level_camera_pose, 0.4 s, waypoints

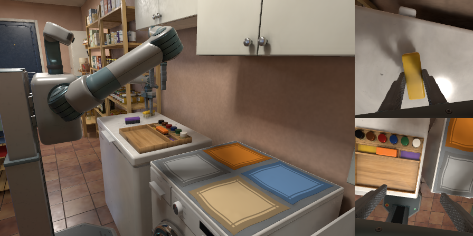R -103 158 1189, 0 100 0, 50 0 -87, 128. L -234 451 1832, 0 100 0, 76 0 -64, 39. Base. Camera 505, 0 27 96, 100 0 0
R474539547500600500550500413128 L442613708500600500576500436039 B500500500

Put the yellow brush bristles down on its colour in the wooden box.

L442597704500600500571500430037
